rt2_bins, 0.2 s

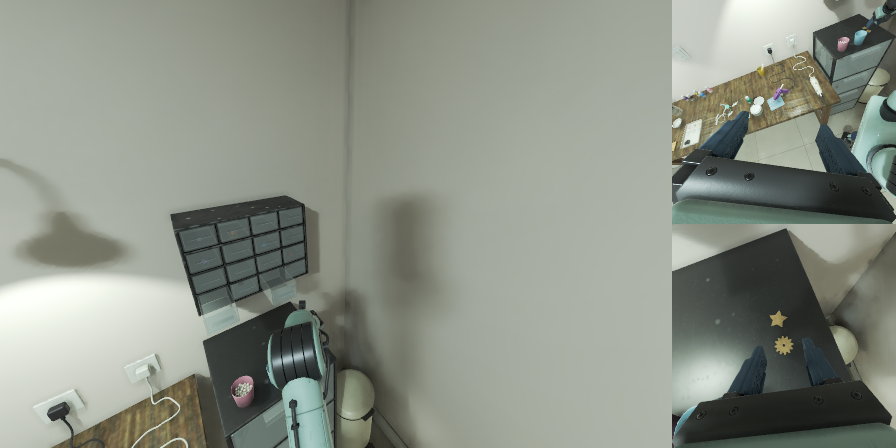R 193 -700 53, 33 -46 -82, -81 -59 0, 52. L 231 248 399, 52 -61 -60, -85 -37 -37, 94. Camera -32 -92 776, 13 -92 -37, -99 -14 0

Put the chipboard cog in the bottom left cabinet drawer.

0 131 125 125 127 129 128 115 128 128 128 128 128 128 0
